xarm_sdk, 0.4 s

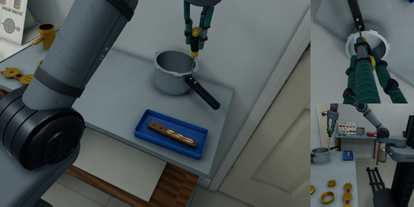R 703 -129 263, 23 -5 -97, -96 14 -23, 32. Base. Camera 66 -242 592, 68 23 -69, 41 -91 10
arm.set_servo_cartesian([703.3, -128.8, 262.8, -166.4, -0.6, -98.7])
arm.set_gripper_position(213)
base.move(0.0, 0.0, 0.0)

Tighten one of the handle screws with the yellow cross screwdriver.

arm.set_servo_cartesian([702.8, -129.4, 263.8, -171.6, -9.8, -48.3])
arm.set_gripper_position(0)
